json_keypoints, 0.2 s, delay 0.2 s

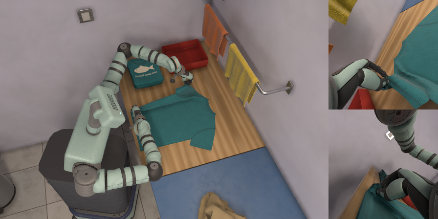R 222 299 835, -24 52 -82, -27 78 57, 0, tips 15 37 103, 18 49 105, 8 48 105. L 513 482 925, -6 14 -99, -99 -16 4, 0, tips 15 -40 102, 18 -49 106, 2 -41 102. Base. Camera 531 -660 2265, -8 57 -82, 99 13 0
{"right": {"points": [250.5, 236.5, 932.8, 224.2, 291.3, 828.9, 218.9, 306.9, 840.3], "thumb": [14.9, 37.4, 102.7], "index": [17.9, 49.4, 105.3], "middle": [7.9, 48.4, 105.1]}, "left": {"points": [520.4, 464.9, 1043.5, 503.1, 479.9, 925.3, 522.8, 483.2, 924.5], "thumb": [15.2, -39.5, 102.0], "index": [18.0, -49.4, 105.5], "middle": [2.0, -40.9, 101.7]}, "base": [0.0, 0.0, 0.000]}

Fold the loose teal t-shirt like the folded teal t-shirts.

{"right": {"points": [242.7, 255.1, 932.6, 213.9, 308.6, 828.6, 207.9, 324.1, 840.2], "thumb": [19.2, 71.0, 79.4], "index": [16.2, 22.1, 89.8], "middle": [4.5, 34.4, 97.8]}, "left": {"points": [502.6, 493.5, 1043.3, 484.6, 508.2, 925.1, 504.1, 512.3, 924.3], "thumb": [18.8, -70.8, 79.4], "index": [16.1, -21.2, 90.1], "middle": [3.7, -34.8, 97.8]}, "base": [-0.8, -7.8, -0.039]}
